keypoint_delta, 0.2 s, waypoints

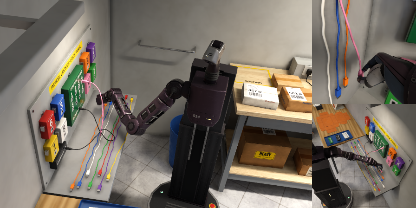R -241 1232 1655, 0 65 76, -95 25 -21, 4, tips 13 27 104, 13 50 106, 6 38 53, -8 35 48, -18 34 44. Base. Camera 2152, 5 59 80, 100 -8 0

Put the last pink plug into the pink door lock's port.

R521489510457506495467502491t501512496i502487495m500500500r500500500l500500500 B500500500
